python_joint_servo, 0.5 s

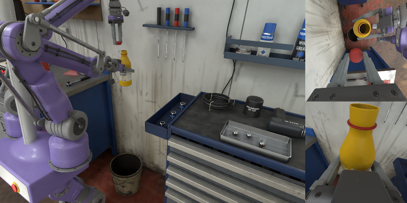R joints -12 -24 112 -6 19 6, 440 -88 1085, 89 16 -42, 17 -98 0, 69. L joints -24 22 54 -2 84 114, 455 -23 1235, 0 -1 -100, -100 1 0, 36. Torso joints 306. Camera -403 -792 1451, 75 47 -46, 53 -85 1
right.servo_j([-0.204, -0.423, 1.960, -0.108, 0.326, 0.096])
right.gripper.move(0.069)
left.servo_j([-0.423, 0.377, 0.948, -0.040, 1.468, 1.984])
left.gripper.move(0.036)
torso.move(0.306)

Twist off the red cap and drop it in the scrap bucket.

right.servo_j([0.036, -0.540, 1.910, -0.240, 0.329, 0.267])
right.gripper.move(0.062)
left.servo_j([-0.322, 0.299, 1.301, -0.032, 1.462, 1.900])
left.gripper.move(0.001)
